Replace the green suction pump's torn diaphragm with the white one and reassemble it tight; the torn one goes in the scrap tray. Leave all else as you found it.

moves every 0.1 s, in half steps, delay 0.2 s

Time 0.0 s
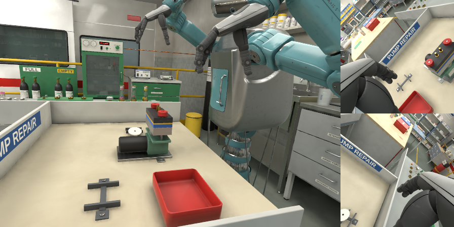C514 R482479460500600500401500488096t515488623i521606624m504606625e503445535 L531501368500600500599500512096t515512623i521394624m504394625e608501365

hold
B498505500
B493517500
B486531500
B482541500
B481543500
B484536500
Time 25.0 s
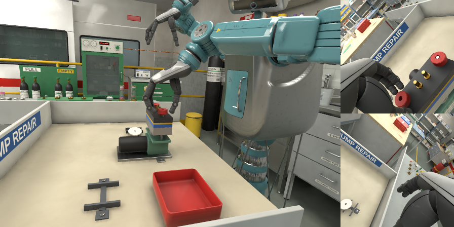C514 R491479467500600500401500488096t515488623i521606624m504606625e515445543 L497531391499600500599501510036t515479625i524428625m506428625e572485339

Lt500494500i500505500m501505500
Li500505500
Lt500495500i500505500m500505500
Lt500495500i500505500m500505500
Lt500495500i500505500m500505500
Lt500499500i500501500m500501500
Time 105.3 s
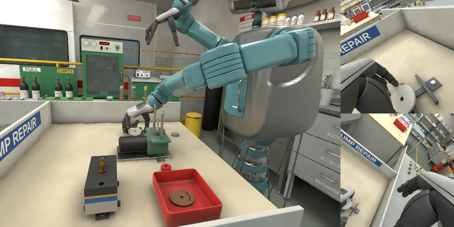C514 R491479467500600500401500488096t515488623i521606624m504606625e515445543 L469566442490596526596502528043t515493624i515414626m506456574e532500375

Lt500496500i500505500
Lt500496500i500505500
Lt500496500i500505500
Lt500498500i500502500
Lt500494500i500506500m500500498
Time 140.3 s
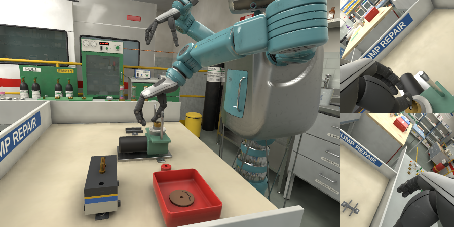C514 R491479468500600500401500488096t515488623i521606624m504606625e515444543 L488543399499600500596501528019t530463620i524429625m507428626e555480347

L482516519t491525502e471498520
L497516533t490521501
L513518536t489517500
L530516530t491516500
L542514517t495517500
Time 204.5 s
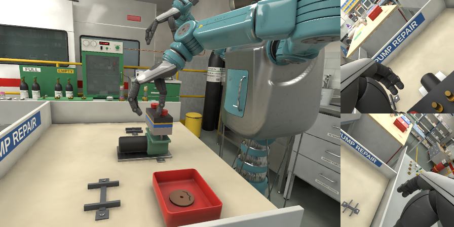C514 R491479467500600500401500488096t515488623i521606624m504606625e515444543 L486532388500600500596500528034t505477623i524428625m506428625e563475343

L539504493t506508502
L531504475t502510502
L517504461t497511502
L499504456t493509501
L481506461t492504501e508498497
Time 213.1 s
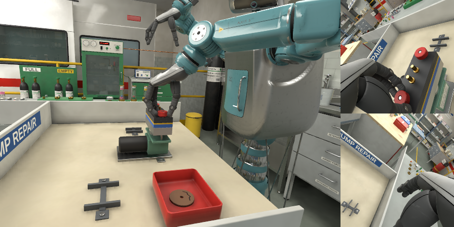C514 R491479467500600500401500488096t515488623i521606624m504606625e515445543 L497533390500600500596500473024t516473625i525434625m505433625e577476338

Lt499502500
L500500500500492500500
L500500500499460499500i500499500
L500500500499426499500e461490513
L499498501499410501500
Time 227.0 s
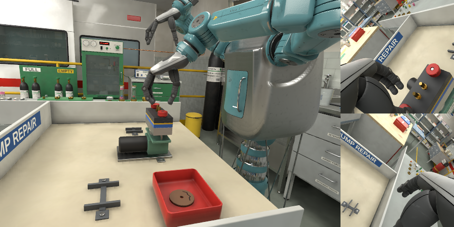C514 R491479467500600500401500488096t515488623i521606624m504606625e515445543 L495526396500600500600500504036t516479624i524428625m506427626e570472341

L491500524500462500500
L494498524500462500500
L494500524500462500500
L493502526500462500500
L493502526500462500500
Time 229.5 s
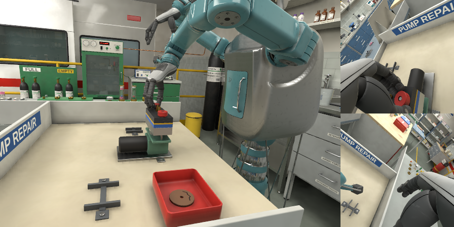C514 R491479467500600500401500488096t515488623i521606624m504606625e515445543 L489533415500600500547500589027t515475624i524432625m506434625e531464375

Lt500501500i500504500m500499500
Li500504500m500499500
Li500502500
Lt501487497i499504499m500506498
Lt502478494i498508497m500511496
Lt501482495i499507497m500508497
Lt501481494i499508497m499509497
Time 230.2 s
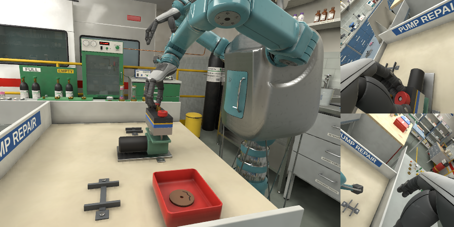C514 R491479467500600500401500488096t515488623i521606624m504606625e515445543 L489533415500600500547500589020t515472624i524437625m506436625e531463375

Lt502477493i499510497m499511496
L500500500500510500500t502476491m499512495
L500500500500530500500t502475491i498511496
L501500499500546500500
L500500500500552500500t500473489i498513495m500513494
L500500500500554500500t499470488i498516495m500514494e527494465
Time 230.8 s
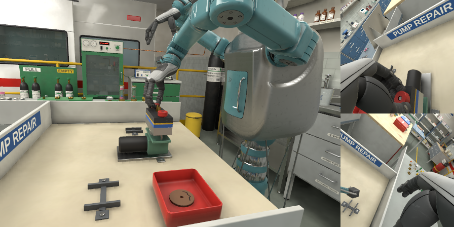C514 R491479467500600500401500488096t515488623i521606624m504606625e515445543 L490533415500600500559500581018t518470624i524438625m506437625e532463373

L500500500500554500500t499467486i497517494m499515493
L500500500500552500500t498467486
L500500500500552500500t498467485m499515493
L500500500500554500500e536502457
L500500500500554500500
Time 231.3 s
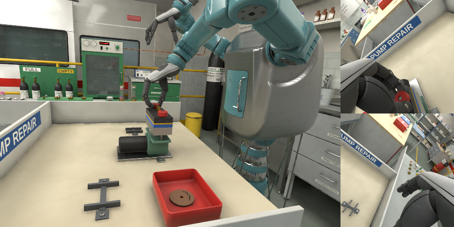C514 R491479467500600500401500488096t515488623i521606624m504606625e515445543 L490533416500600499592500540017t519470624i523437625m505438624e541463361

L500500500500552500500t496467485i498518493
L500500500501552499500
L500500500501554499500e534504469
L500500500500554500500t495468485
L500500500501544501500
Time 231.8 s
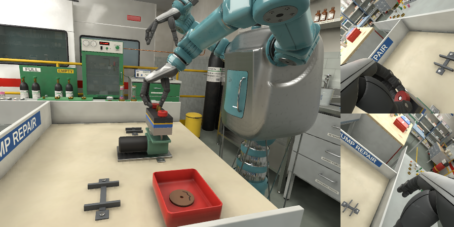C514 R491479467500600500401500488096t515488623i521606624m504606625e515445543 L490533415501600500600499498017t520470624i523437625m505438624e549465354

L500500500501524501500t494468485
hold
hold
Lt497474490i499514495m500512495
Lt497490497i500506498m500505498
Lt500501500i500499500m500499500
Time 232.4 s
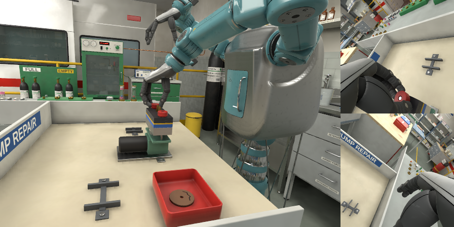C514 R491479467500600500401500488096t515488623i521606624m504606625e515445543 L490533415500600500596501473018t520470624i523437625m504438625e554466350

Lt500501500
Lt500501500i499498500m500498500
Lt499501500i500498500m500498500
Lt499505500i500495500m500495500
Lt496508500i501493500m501491500
Lt496506500i501495500m501493500
Lm501496500
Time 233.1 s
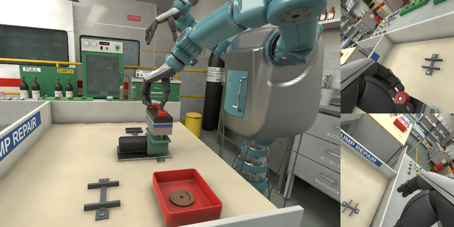C514 R491479467500600500401500488096t515488623i521606624m504606625e515445543 L490533416500600500596500473027t520475624i523432625m505434625e554465350

L500500500500496500500t498500500
L500500500499466499500e484492512
L500500500499432499500m501500500
L500500500500412500500e447486549
L500500500500408500500
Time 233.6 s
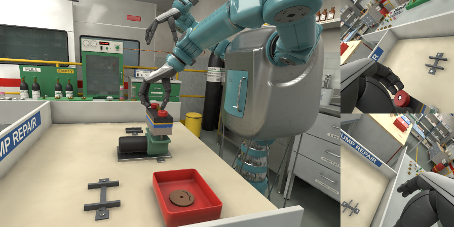C514 R491479467500600500401500488096t515488623i521606624m504606625e515445543 L490533415501600500600499497036t516479624i524428625m506428625e550465353

L499500499499406501500
L499500501499406501500e441498571
L499500501500408500500
L500500500500412500500e458502564
L500502500499442499500
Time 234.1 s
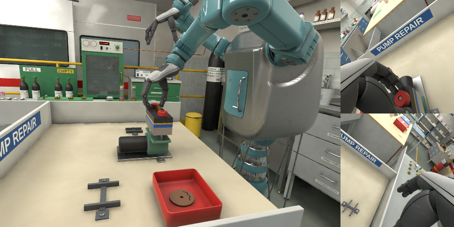C514 R491479467500600500401500488096t515488623i521606624m504606625e515445543 L490533415500600500574500568036t515479624i524428625m507428625e537463366

L500500500
L500500500500496500500
hold
hold
Lt500498500i500502500m500501500
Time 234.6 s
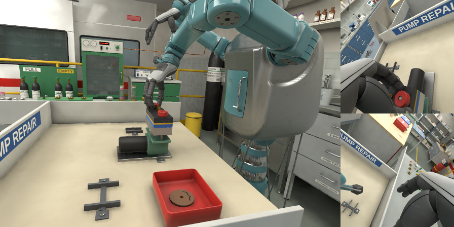C514 R491479467500600500401500488096t515488623i521606624m504606625e515445543 L490533415500600500546500589036t515479624i524428625m507428625e531464375

Lt500495500i500505500m500504500
Li500505500
Lt500496500i500505500m500504500
Lt499496500i500505500m500504500
Li500505500m500504500
Lt500496500i500501500m500504500
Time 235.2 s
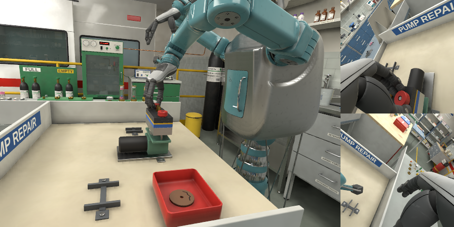C514 R491479467500600500401500488096t515488623i521606624m504606625e515445543 L490533415500600500546500589026t516474624i524434625m507432625e531464375

Lt500501500i500502499m500499500
Lt501488497i499507498m500504498
Lt502477492i498513496m499510496
Lt502475491i498514496m499511496
Lt503475491m499511496
L501498499500502500500i498514495
L501500499500520500500
L500500500500540500500
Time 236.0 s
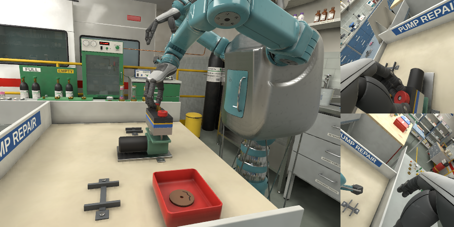C514 R491479467500600500401500488096t515488623i521606624m504606625e515445543 L490533416500600500547500589018t515470624i524437625m506436624e531464375

L500498500500550500500i497512496
L500500500500552500500t500475491i497513496
L500500500500554500500t498472489i497515495m500511496e528494463
L500500500500554500500t497469487i497517494m500512495
L500500500500554500500t496468486i497519493m500513494
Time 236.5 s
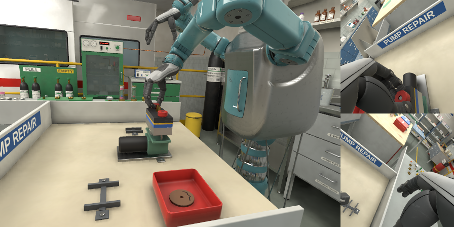C514 R491479467500600500401500488096t515488623i521606624m504606625e515445543 L490533415500600500573500568017t520470624i524438625m505438624e535463368

L499500501500552500500t494468486
L499500501501552499500t493469486
L500500500501552499500e535502464
L500500500501542501500t492469486
L500500503501528501500
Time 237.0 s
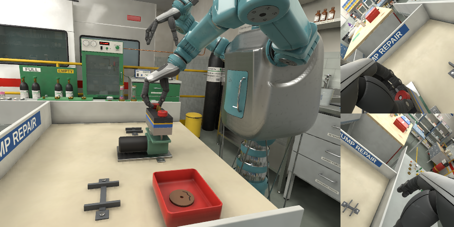C514 R491479467500600500401500488096t515488623i521606624m504606625e515445543 L490533415500600500596500527015t523469624i524437626m505439624e544464358

L500500503500520500500t490469486m501511495
L500500503500520500500
L500498500500520500500t489469486
L500498500500518500500
L500500503500518500500t488469485
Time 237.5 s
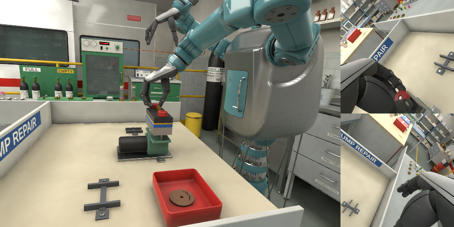C514 R491479467500600500401500488096t515488623i521606624m504606625e515445543 L490533415499600500600501500015t523469624i524437626m505439624e549465353

L500500503500520500500
L501500501501520499500t487469485
L500498500500520500500
L501500501500520500500t485469485
L501500501500518500500
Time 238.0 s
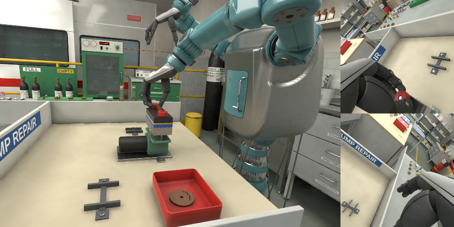C514 R491479467500600500401500488096t515488623i521606624m504606625e515445543 L490533415500600500599500485015t522468624i524437626m505439624e552465351

L500498500500514500500
hold
hold
Lt489474489i498515495m500510496
Lt494490497i499506498m501504498
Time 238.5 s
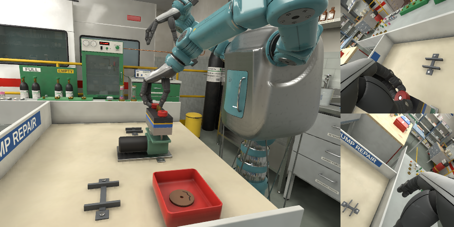C514 R491479467500600500401500488096t515488623i521606624m504606625e515445543 L490533415499600500596501474016t522469624i524437626m505439624e554466350

Lt500501500i500499500m500499500
Lt500501500i500499500
Lt499502500i500498500m500498500
L501500501t498502500i500498500m500498500
Lt497505500i500495500m500495500
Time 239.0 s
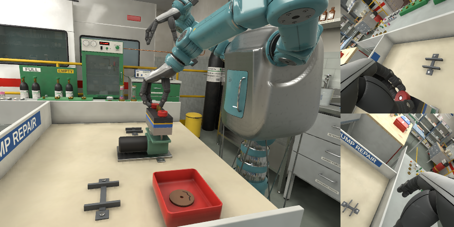C514 R491479467500600500401500488096t515488623i521606624m504606625e515445543 L490533415499600500596501473020t523471624i524435626m505437625e554466350

Lt495509500i500493499m501490500
Lt495506500m501492500
Lt496503501m501496501
L500502500500496500500t497501500
L500502500500466497500t498500500e481490515
L500500500500430497500
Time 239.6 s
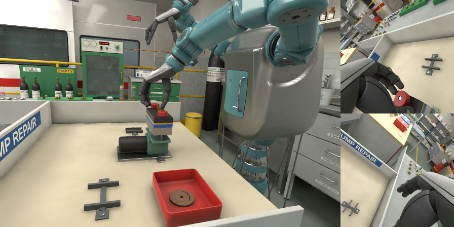C514 R491479467500600500401500488096t515488623i521606624m504606625e515445543 L490533415499600500596501472036t517479624i524428625m506427625e554466350

L499498501500412500500
L499500501499408501500e439488561
L499500499499406501500
L499500499500406500500e442494572
L500500500500408500500
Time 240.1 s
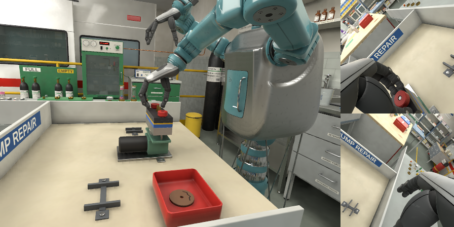C514 R491479467500600500401500488096t515488623i521606624m504606625e515445543 L490533415500600500592500539036t516479624i524427625m506428626e540463362

L500500500499412499500
L501500501499442499500
hold
hold
L499502499500500500500
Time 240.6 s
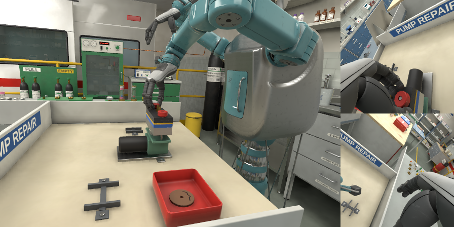C514 R491479467500600500401500488096t515488623i521606624m504606625e515445543 L490533416500600500547500588036t516479624i524427625m506428626e531465375

hold
L500500500t500498500i500501500m500503499
Lt500496500i500504500m500506499
Lm500505500
Lt499496500i500504500m500504500
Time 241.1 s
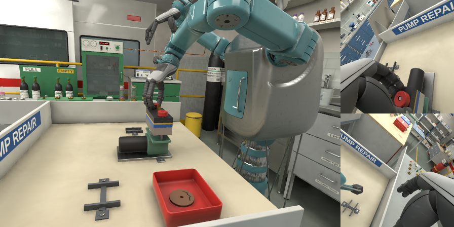C514 R491479467500600500401500488096t515488623i521606624m504606625e515445543 L490533415500600500547500589034t516478624i524428625m506429625e531465375

Lt499497500i500504500m500504500
Lt500497500m500505500
Lt500496500i500504500
Lt500501500i500504500m500499500
hold
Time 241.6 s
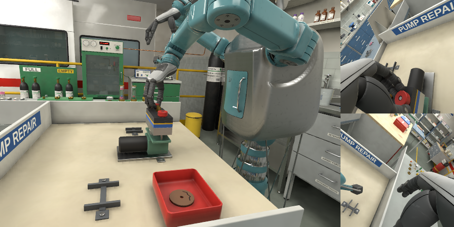C514 R491479467500600500401500488096t515488623i521606624m504606625e515445543 L490533415500600500547500588023t515473624i524434625m506436625e531465375

Lt500494499i499501500m500503499
Lt502481495i498507498m500510497
Lt502477493i498509497m500512496
Lt502477492i498511496
Lt502476492i498511496m499512495
L500500500500502500500t502476491i498511496
L500500500500520500500e508490491
L500500500500540500500
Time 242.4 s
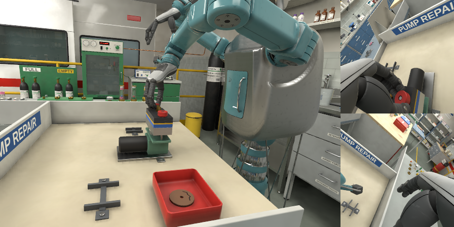C514 R491479467500600500401500488096t515488623i521606624m504606625e515445543 L490533415500600500547500588019t515471624i524436625m506437625e531465375

L500500500500550500500
L499500499500552500500t501473490i498513496m500513494
L497500500501554501500t499471488i498516495m500514494
L497500503501554501500t497468486i498517494m501514493e531498460
L497500503500554500500t494468486
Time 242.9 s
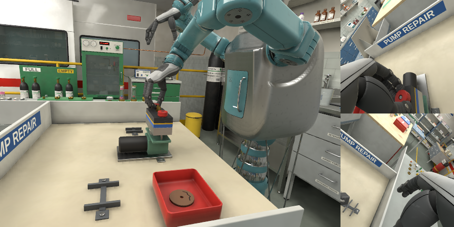C514 R491479467500600500401500488096t515488623i521606624m504606625e515445543 L490533415501600500573500568017t520470624i523436625m505439624e536463368

L497500503500552500500t492469486
L499498504501542501500t490469486m500512494
L499498504501530501500t487469486
L497498506500522500500
L499498507500520500500t484470486
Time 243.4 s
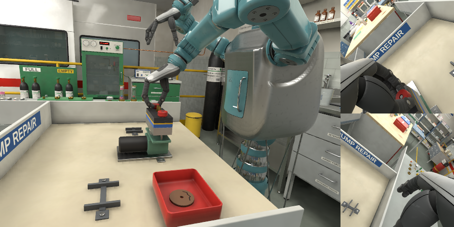C514 R491479467500600500401500488096t515488623i521606624m504606625e515445543 L490533415500600500596500529014t527468623i522436625m506441624e545464358

L500500500500498500500t482470486m500510495
hold
Lt481470486
hold
hold
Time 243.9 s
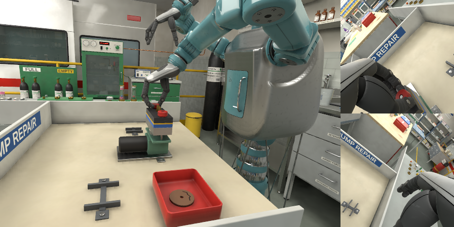C514 R491479468500600500401500488096t515488623i521606624m504606625e515445543 L490533415500600499597500526014t527468623i522436625m506441624e545465357

Lt488476490i499513496m500508496
L500500500t494492498i500504499m500503499
Lt500501500i500499500m500499500
Lt499501500i500499500
Lt498502500i500498500m500498500
Lt498502500i500498500m500497500
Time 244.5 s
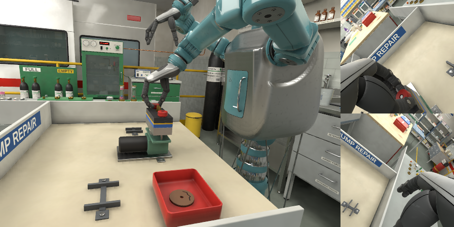C514 R491479467500600500401500488096t515488623i521606624m504606625e515445543 L490533414500600499597500525016t528469623i523435625m505441624e545465357

Lt496506500i500494500m500492500
Lt491514501i500489500m501484501
L500500500t489518501i501484500m501480501
Lt492515501i501486500m501484501
Li501493500
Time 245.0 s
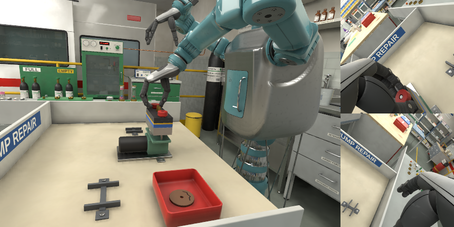C514 R491479467500600500401500488096t515488623i521606624m504606625e515445543 L490533415500600499597500525031t524476624i523428625m506432624e545465357

Lt498503500
hold
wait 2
L500498500
L500496500
L500484500
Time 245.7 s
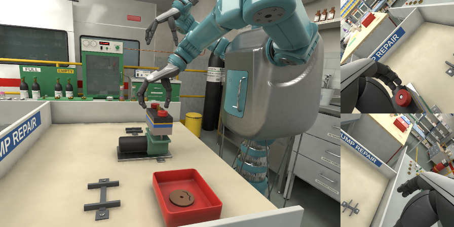C514 R491479467500600500401500488096t515488623i521606624m504606625e515445543 L490533415500600499597500525060t516490624i524415625m506416625e545465357

L500468500
L504448501
L511432502500498500500e517462499
L533428508e521458498
L553432516500498500500e523458499
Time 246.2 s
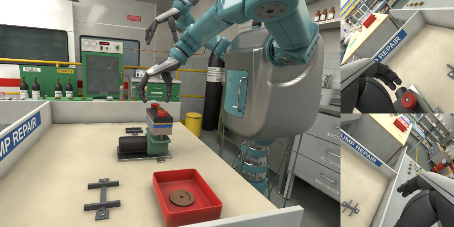C514 R491479467500600500401500488096t515488623i521606624m504606625e515445543 L490527415500600499597500525060t516490624i524415625m506416625e547462357

L560444517501496499500
L557458514501496499500
L543472512
L530482509500498500500
L516490504
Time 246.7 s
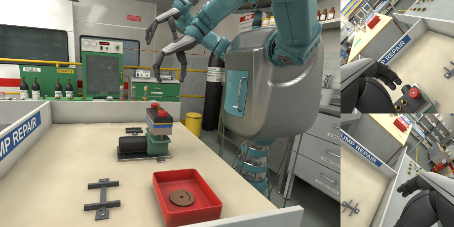C514 R491479467500600500401500488096t515488623i521606624m504606625e515445543 L503510418500600500596500527060t516490624i524415625m506416625e552452356

hold
hold
hold
hold
hold
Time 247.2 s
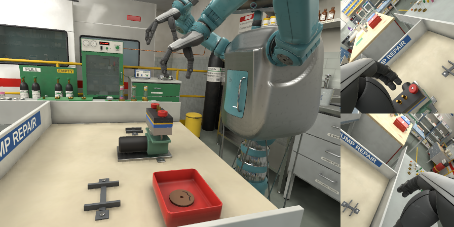C514 R491479467500600500401500488096t515488623i521606624m504606625e515445543 L507508419500600500596500528060t516490624i524415625m506416625e553450357

hold
hold
hold
hold
hold
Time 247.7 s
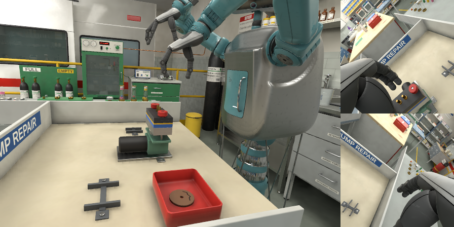C514 R491479467500600500401500488096t515488623i521606624m504606625e515445543 L507508419500600500596500528060t516490624i524415625m506416625e553450357

hold
hold
hold
hold
hold
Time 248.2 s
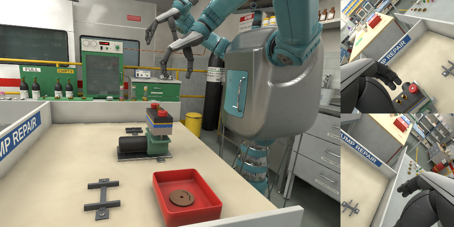C514 R491479467500600500401500488096t515488623i521606624m504606625e515445543 L507508419500600500596500528060t516490624i524415625m506416625e553450357

done
